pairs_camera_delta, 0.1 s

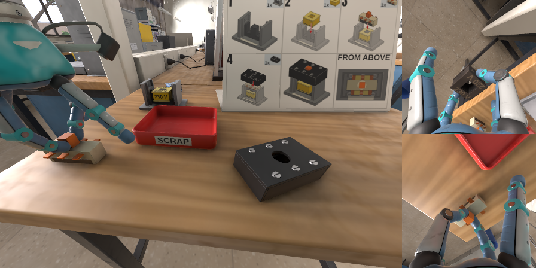R -187 6 188, 0 83 56, -6 56 -82, 8, tips 0 -10 122, 88 0 115, 0 11 123, -90 0 114. L -377 -121 311, -1 82 57, 10 -56 82, 38, tips 0 26 123, 75 0 122, 0 -26 123, -75 0 122. Base. Head -12 34. Camera 148, 0 -82 -57

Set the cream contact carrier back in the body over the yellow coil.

R: position x=+0 y=-6 z=-4 grip=-8 thumb thumb_x=+0 thumb_y=+20 thumb_z=-14 index index_x=-4 index_y=+0 index_z=+3 middle middle_x=+0 middle_y=-30 middle_z=-23 ring ring_x=+6 ring_y=+0 ring_z=+4 | L: position x=+0 y=+0 z=+0 grip=-15 thumb thumb_x=+0 thumb_y=-16 thumb_z=-7 index index_x=+0 index_y=+0 index_z=+0 middle middle_x=+0 middle_y=+22 middle_z=-10 ring ring_x=+0 ring_y=+0 ring_z=+0 | base forward=+0 left=+0 turn_left=+0.0
